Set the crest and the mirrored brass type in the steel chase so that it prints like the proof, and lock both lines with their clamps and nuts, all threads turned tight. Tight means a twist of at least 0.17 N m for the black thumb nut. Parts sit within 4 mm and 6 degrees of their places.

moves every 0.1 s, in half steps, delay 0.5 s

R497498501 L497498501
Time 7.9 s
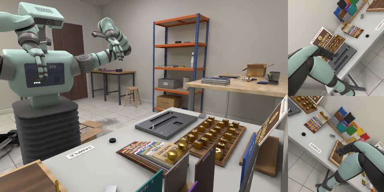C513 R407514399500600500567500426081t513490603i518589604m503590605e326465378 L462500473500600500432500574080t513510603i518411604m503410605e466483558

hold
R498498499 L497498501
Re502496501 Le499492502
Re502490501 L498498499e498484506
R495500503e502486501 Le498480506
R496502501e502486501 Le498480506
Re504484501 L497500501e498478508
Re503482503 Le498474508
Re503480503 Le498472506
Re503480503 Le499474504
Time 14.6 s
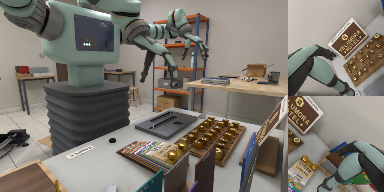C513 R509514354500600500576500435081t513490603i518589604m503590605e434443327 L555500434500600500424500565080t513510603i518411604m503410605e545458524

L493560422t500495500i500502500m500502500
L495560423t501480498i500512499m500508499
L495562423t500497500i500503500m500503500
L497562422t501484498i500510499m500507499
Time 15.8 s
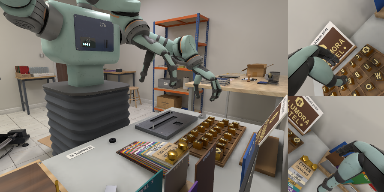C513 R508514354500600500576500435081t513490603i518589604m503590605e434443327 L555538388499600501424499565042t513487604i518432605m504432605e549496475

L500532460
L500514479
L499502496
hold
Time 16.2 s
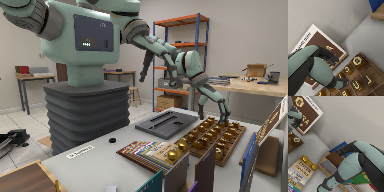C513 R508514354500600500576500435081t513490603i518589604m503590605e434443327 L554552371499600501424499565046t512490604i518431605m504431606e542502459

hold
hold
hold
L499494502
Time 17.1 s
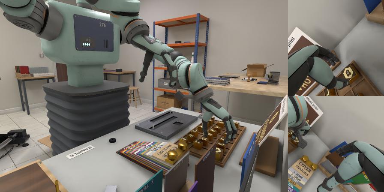C513 R508514354500600500576500435081t513490603i518589604m503590605e434443327 L555558364500600500424500565046t512490604i518431605m504431606e538503453

L500536500
L500540500
L500534500
L499524502
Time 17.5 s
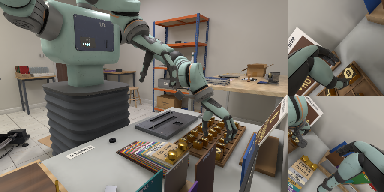C513 R508514354500600500576500435081t513490603i518589604m503590605e434443327 L555558364500600500424500565046t512490604i518431605m504431606e538503453

L499512504
hold
hold
hold
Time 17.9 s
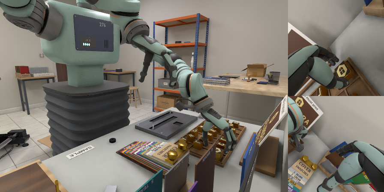C513 R508514354500600500576500435081t513490603i518589604m503590605e434443327 L555567363500600500424500565046t512490604i518431605m504431606e535505452

Lt500494500i500506500m500505500
Li500510500
Li500505500m500506500
Lt500496500i500505500m500506500
Lt501500500i500499500m500506500
Lt501493499i500506499m500502499
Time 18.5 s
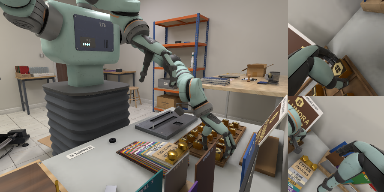C513 R508514354500600500576500435081t513490603i518589604m503590605e434443327 L555570363500600500424500565046t512490604i518431605m504431606e534507451

Lt501483496i500512497m500504498
Lt502475493i499516495m500506497
Lt502477494i499515496
Lt502476494i499516496m500508498
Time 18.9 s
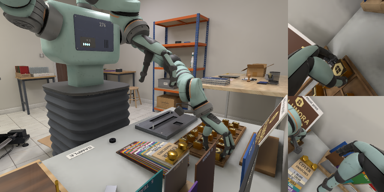C513 R508514354500600500576500435081t513490603i518589604m503590605e434443327 L555570363500600500424500565034t512485604i518438605m504437606e534507451

hold
hold
L497484501t502477493
L497464501e514484502
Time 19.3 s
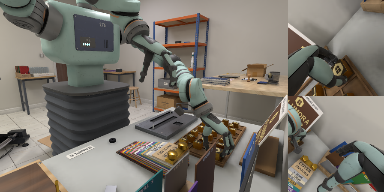C513 R508514354500600500576500435081t513490603i518589604m503590605e434443327 L555570363500600500424500565031t513483604i518440605m503439605e534507451

L496448513e524480516
L491446537
L486452558499500504500
L481470574500500506500
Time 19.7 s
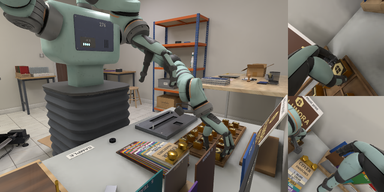C513 R508514354500600500576500435081t513490603i518589604m503590605e434443327 L555570363500600500424500565030t513482604i517440605m503439605e534507451

L481486582500500506500
L479494586500500506500
L479496586500500506500
L478498585500500506500e512494577
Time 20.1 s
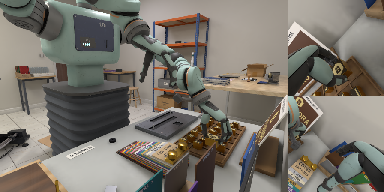C513 R508514354500600500576500435081t513490603i518589604m503590605e434443327 L554560368500600500424500565030t513482604i517439605m503439605e539504456

L478500585502500507500
L478502585502500507500
L478502585500500506500
L478502585500502506500
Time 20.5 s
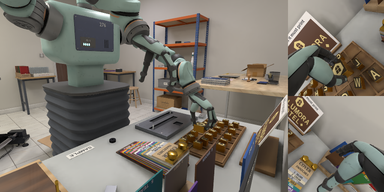C513 R508514354500600500576500435081t513490603i518589604m503590605e434443327 L549557388495600499424497565030t513482604i517439605m503439605e544506478

L479506581500502506500
L480510576501500504500
L483516560501500504500
L491522535
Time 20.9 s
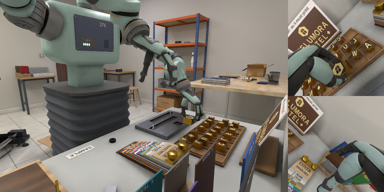C513 R508514354500600500576500435081t513490603i518589604m503590605e434443327 L545558405491600499424494565030t513482604i517439605m503439605e545504492

L495520515
hold
Lt501478493
hold
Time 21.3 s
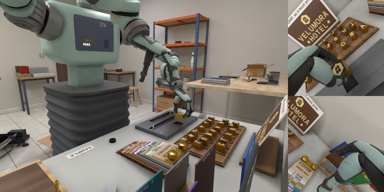C513 R508514354500600500576500435081t513490603i518589604m503590605e434443327 L540561423486599498425491566030t513482604i517439605m503439605e542501511

L497496501
L497500501
L498504499497498501500
L496506499
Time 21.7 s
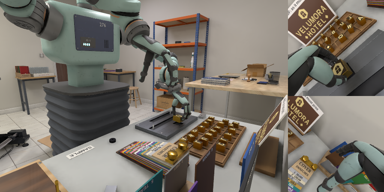C513 R509514354500600500576500435081t513490603i518589604m503590605e434443327 L540564425486599499425490566030t512482604i517439605m503439605e541501513

L498506499498500499500
L498504499
L497500501
L499498502
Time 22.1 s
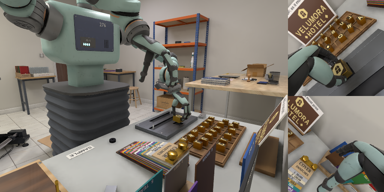C513 R508514354500600500576500435081t513490603i518589604m503590605e434443327 L540565425486599499425490566030t512482604i517440605m503439605e541502513

L504498501501500498500
L502498501500500492500
L498500499500500485500e496510492
L496504501501500484500
